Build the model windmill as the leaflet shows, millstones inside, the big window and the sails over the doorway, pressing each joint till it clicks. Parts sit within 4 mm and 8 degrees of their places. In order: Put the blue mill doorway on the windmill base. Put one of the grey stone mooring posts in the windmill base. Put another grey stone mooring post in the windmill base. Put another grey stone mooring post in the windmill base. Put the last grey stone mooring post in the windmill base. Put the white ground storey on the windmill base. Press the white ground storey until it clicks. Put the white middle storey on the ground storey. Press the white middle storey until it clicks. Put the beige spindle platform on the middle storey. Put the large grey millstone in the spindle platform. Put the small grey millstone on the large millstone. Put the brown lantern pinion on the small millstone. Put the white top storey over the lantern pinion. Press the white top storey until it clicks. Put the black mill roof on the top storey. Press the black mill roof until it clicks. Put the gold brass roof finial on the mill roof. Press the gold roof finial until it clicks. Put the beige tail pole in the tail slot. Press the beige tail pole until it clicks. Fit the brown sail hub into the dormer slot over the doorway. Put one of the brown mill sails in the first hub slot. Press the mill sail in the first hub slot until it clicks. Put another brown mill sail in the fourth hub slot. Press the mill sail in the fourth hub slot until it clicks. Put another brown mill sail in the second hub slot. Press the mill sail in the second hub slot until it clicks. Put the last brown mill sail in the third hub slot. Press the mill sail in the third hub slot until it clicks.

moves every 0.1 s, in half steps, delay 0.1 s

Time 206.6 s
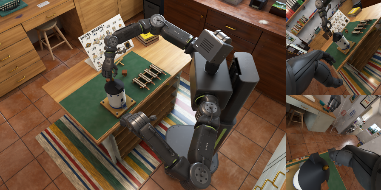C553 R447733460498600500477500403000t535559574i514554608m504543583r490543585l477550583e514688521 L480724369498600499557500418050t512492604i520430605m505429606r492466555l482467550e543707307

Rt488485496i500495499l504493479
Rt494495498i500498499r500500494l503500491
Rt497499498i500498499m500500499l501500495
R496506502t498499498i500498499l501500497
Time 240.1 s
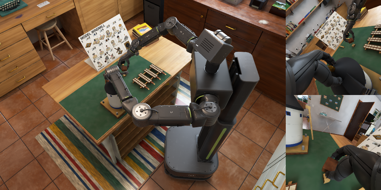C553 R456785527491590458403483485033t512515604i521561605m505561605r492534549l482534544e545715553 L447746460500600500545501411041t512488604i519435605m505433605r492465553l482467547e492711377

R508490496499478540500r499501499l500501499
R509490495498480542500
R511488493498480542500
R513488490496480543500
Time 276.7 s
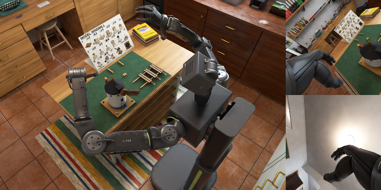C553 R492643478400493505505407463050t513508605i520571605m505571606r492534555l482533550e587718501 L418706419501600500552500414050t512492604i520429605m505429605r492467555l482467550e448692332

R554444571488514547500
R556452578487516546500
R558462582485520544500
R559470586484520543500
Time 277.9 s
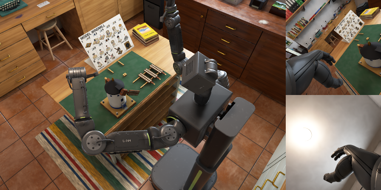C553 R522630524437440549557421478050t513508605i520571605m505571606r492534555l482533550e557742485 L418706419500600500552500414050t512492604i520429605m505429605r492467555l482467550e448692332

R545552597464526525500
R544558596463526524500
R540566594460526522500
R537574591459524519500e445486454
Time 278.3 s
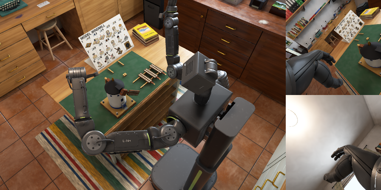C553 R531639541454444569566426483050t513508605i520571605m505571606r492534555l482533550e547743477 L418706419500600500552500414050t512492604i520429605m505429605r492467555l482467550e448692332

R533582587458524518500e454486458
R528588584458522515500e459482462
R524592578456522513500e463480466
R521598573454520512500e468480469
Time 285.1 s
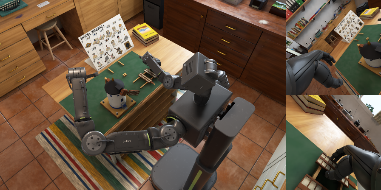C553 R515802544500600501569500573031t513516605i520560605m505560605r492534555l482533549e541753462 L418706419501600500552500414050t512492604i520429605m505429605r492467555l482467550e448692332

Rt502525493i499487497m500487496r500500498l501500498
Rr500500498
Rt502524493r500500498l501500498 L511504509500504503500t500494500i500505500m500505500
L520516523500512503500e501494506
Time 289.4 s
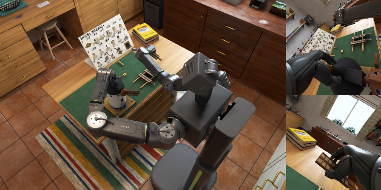C553 R506766551508588546561459568030t514516605i521559605m506559605r492536547l482535543e539753460 L448746459500600502503502400041t512486605i520434605m505431605r492466553l482467548e445705361

R451396494548486495500e509496520
R448394489548484497500e510492523
R447394483548482497500e510490526
R446394478545482498500e510486526
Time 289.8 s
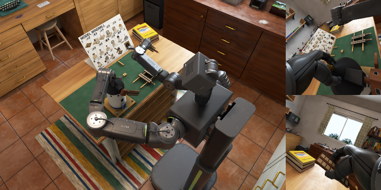C553 R497747551506571570554439558030t514516605i521559605m506559605r492536547l482535543e540752463 L448746459500600502503502400041t512486605i520434605m505431605r492466553l482467548e445705361

R444396471545480498500e507484526
R443396465545480498500e502482520
R441398458544478497500e497482513
R441396453544478497500
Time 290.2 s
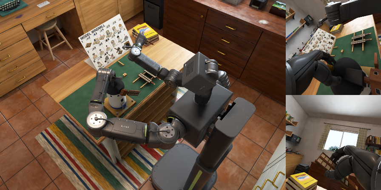C553 R487728547499550587547424545030t514516605i521559605m506559605r492536547l482535543e541750467 L448746459500600502503502400041t512486605i520434605m505431605r492466553l482467548e445705361

R440398444544476497500
R439402439544474497500
R438404433542474495500
R438408430542474495500
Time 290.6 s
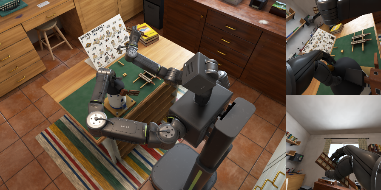C553 R476710538487526596540413529030t514516605i521559605m506559605r492536547l482535543e540747467 L448746459500600502503502400041t512486605i520434605m505431605r492466553l482467548e445705361

R439412423541472494500
R438416417541472494500e493476509
R437420412540470491500e496470517
R437426406539470490500e497464520
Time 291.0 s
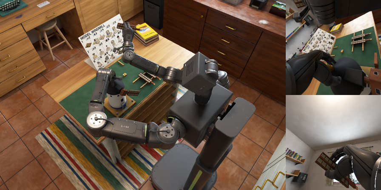C553 R465693525473504596533407513030t514516605i521559605m506559605r492536547l482535543e538744467 L448746459500600502503502400041t512486605i520434605m505431605r492466553l482467548e445705361

R438434402537470489500
R439440397536470487500
R440446393537470486500
R441450389535468485500e489474501
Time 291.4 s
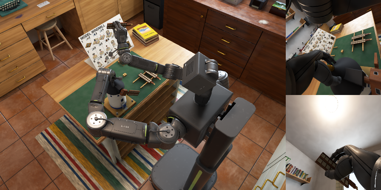C553 R453681508456485589526404497030t514516605i521559605m506559605r492536547l482535543e537738469 L448746459500600502503502400041t512486605i520434605m505431605r492466553l482467548e445705361

R440460386535468482500e493464509
R441468384532470479500e491460508
R446480388530472478500
R461488415521478483500
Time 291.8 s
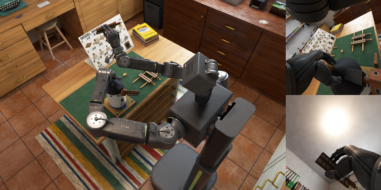C553 R442673488440474575518404481030t514516605i521559605m506559605r492536547l482535543e535733470 L448746459500600502503502400041t512486605i520434605m505431605r492466553l482467548e445705361

hold
R492498484504494495500
hold
hold
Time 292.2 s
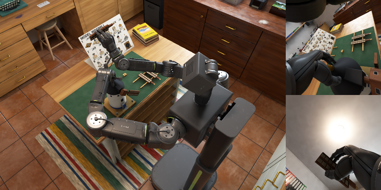C553 R436671477431472567513404474030t514516605i521559605m506559605r492536547l482535543e534731469 L447746459500600502503502400041t512486605i520434605m505431605r492466553l482467548e445705361

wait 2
R500502503
hold
R500502503
R500502503
hold
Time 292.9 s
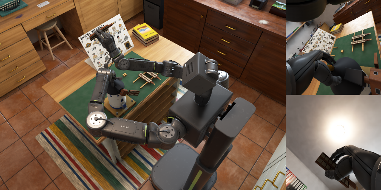C553 R436671477430472566513404474030t514516605i521559605m506559605r492536547l482535543e534731469 L447746459500600502503502400041t512486605i520434605m505431605r492466553l482467548e445705361

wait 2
L482498491502498504500
L462478483509496507500
L439452474518496512500
L428426465526494516500i499506499m500503499r500499499
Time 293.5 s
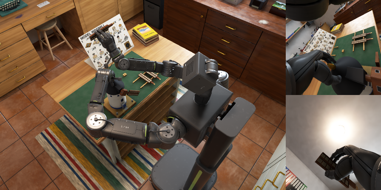C553 R436672478431473566513404474030t514516605i521559605m506559605r492536547l482535543e534731469 L445745459498600504503504400035t513481604i521433606m505434605r492466553l482467548e445705359

L425408456531494519500t499507500i499500500m500501500r500500502l500500501
L431404452532494521500i500498500r500500502
L452432464524496514500
L475464483512498507500r500500501l500500501
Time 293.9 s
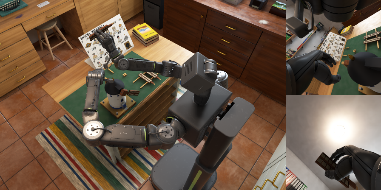C553 R436672477430472566513404474030t514516605i521559605m506559605r492536547l482535543e534731469 L432732453488597520505521402033t512482604i519437605m505436605r492466554l482467549e444704347

Ll500500501
L502498501
hold
hold
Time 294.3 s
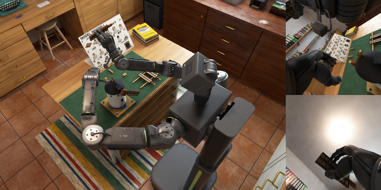C553 R436672478430473566513404474030t514516605i521559605m506559605r492536547l482535543e534731469 L428727451485596525506527404036t512485604i520436605m505436605r492466555l482467550e444703344

L504500501
L500498500502500501500
L481472485511498506500
L460438463522496515500
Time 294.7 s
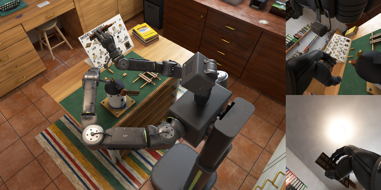C553 R436672477430472566513404474030t514516605i521559605m506559605r492536547l482535543e534731469 L428727451485596526505527404036t512485604i520436605m505436605r492466555l482467550e444704344

L449414442529494518500
L448404430532494521500
L453402424532492521500
L461404420533492519500
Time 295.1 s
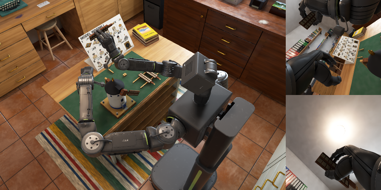C553 R436672477430472566513404474030t514516605i521559605m506559605r492536547l482535543e534731469 L420715443476589539505541409036t512485604i520436605m505436605r492466555l482467550e445704334

L480412413530496514500
R504498501 L503428413524500509500
L534470438505506497500
L558514472486512486500
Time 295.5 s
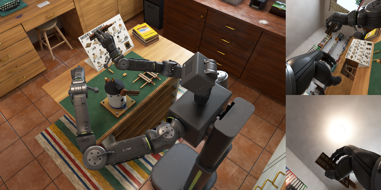C553 R436672478430472566513404474030t514516605i521559605m506559605r492536547l482535543e534731470 L414700429467578553503557418036t512485604i520436605m505436605r492466555l482467550e449705320

L570546499471516479500e499490504
L571560513462516477500
L568562514461516479500
L567562510459514480500
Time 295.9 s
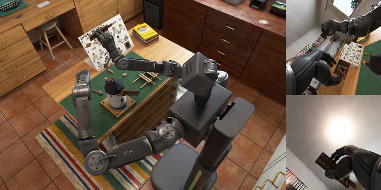C553 R436672478430473566513404474030t514516605i521559605m506559605r492536547l482535543e534731470 L424705426478587545502547412036t512485604i520436605m505436605r492466555l482467550e450704318

L565558506458514482500
L563558501458512482500
L560554499458512485500
L554550497460510486500
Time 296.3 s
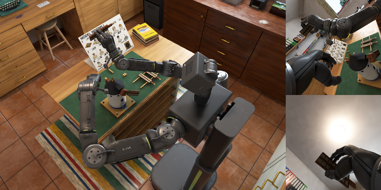C553 R436672477430472566513404474030t514516605i521559605m506559605r492536547l482535543e534731469 L436716426492597524498524403036t512485604i520436605m505436605r492466555l482467550e448703324

L545540495465508490500
L535528495473506492500
L521514496
L512506497
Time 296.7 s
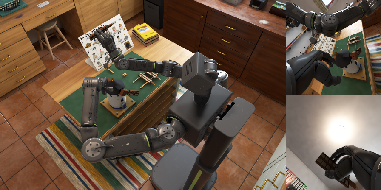C553 R436672478430473566513404474030t514516605i521559605m506559605r492536547l482535543e534731469 L443724425499600503494503400036t512485604i520436605m505436605r492466555l482467550e447702329

L506502499497500500500
hold
L503498500
hold
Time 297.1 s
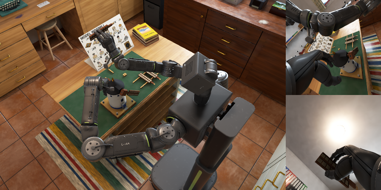C553 R436672477430472566513404474030t514516605i521559605m506559605r492536547l482535543e534731469 L445725424500600500494500400036t512485604i520436605m505436605r492466555l482467550e447701330

B496500500
B486500500
B472499501
B458499501
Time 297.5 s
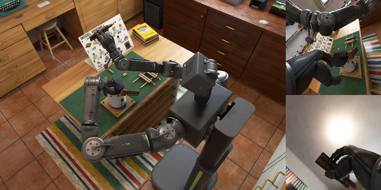C553 R436672477430473566513404474030t514516605i521559605m506559605r492536547l482535543e536731468 L445725424500600500494500400036t512485604i520436605m505436605r492466555l482467550e448701328

B448499502
B443499502
B443499502
B448499501
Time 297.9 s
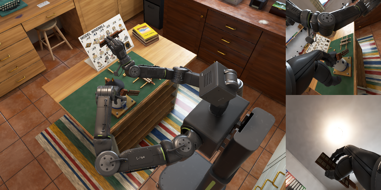C553 R453671460430472566513404474030t514516605i521559605m506559605r492536547l482535543e551731453 L462724407499600500494500400036t512485604i520436605m505436605r492466555l482467550e464701313

L498502506 B457499501
B469500501
B484500501
hold
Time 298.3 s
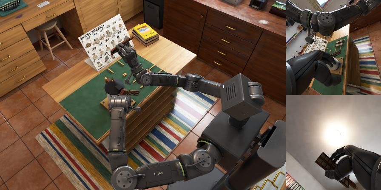C553 R467671447430472566513404474030t514516605i521559605m506559605r492536547l482535543e565731440 L476724394499600500495500400036t512485604i520436605m505436605r492466555l482467550e478701301

Rt501525493m498488497
hold
hold
hold
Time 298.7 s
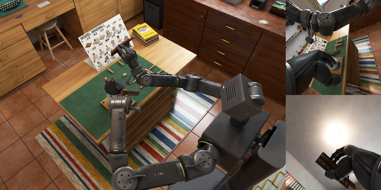C553 R466672448430473566513404474030t513516605i521559605m504559606r492536547l482535543e565731439 L476725395500600500495500400036t512485604i520436605m505436605r492466555l482467550e479701300

hold
hold
hold
hold
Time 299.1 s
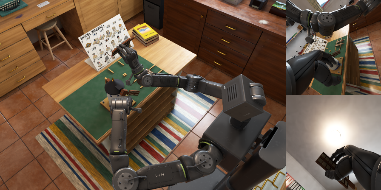C553 R467672446430472566513404474030t513516605i520559605m504559606r492536547l482535543e565731440 L476725394500600500495500400036t512485604i520436605m505436605r492466555l482467550e479701299

hold
hold
R504504501 L503504500
R504518501e498516499 L503518500e500520503
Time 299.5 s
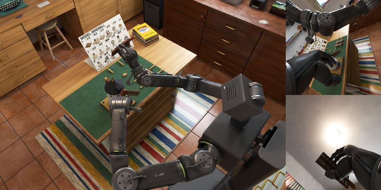C553 R467672447430472566513404474030t513516605i520559605m504559606r492536547l482535543e565731440 L476725394500600500495500400036t512485604i520436605m505436605r492466555l482467550e479701299

R503536500e498536499 L503536500e499538502
R503552500e498552499 L503552500e499554502
R503560500e500558497 L503560500e499558502
R504558501e500556497 L503558500e499556502
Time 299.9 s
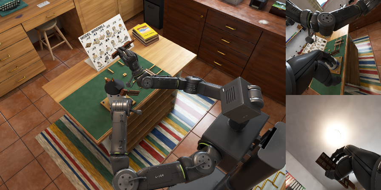C553 R467677447430473566513404474030t513516605i520559605m504559606r492536547l482535543e565736440 L476730394500600500495500400036t512485604i520436605m505436605r492466555l482467550e479707299

R506552499e498550499 L504552501e499550502
R506538499e497542500 L504540501e499546504
Re496528499 Le498532506
L503508500
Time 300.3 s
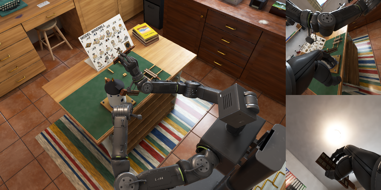C553 R467687447430473566513404474030t513516605i520559605m504559606r492536547l482535543e566745440 L476740394500600500495500400036t512485604i520436605m505436605r492466555l482467550e479716299

hold
Rt500525493
hold
hold
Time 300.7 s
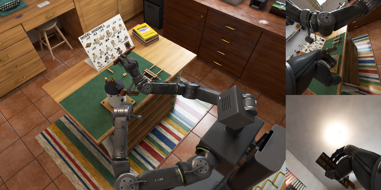C553 R467688447430472566513404474030t513516605i520559605m504559606r492536547l482535543e565747439 L476741394500600500495500400036t512485604i520436605m505436605r492466555l482467550e479718299

hold
R503500500 B506500500
B516500500
B527500500
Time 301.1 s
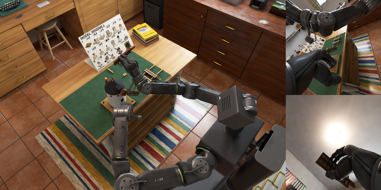C553 R467687447430472566513404474030t512516605i520559605m504560606r492536547l482535543e565747440 L476741394499600500495500400036t512485604i520436605m505436605r492466555l482467550e479718300

B537500500
B544499500
B548499500
B549500500
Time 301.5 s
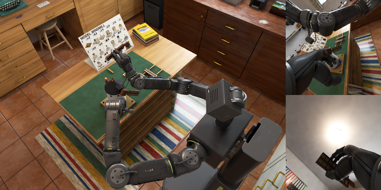C553 R455688458430473566513404474030t512516605i520559605m504560606r492536547l482535543e554747450 L465741405500600500495500400036t512485604i520436605m505436605r492466555l482467550e468718311

Rt503524493m500487495 B547500500
B541500500
B534500500
B525500500
